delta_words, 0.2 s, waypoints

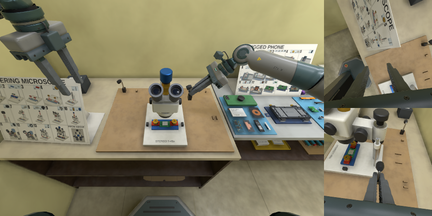R 151 428 494, -67 75 1, 1 -1 100, 7. L -295 260 333, 0 100 0, 21 0 98, 53. Base. Head 0 48. Camera 560, 0 74 67, 100 0 0

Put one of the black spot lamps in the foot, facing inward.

R left 7 near 69 tipaway 0 close 7 L right 0 B501500500 E499500
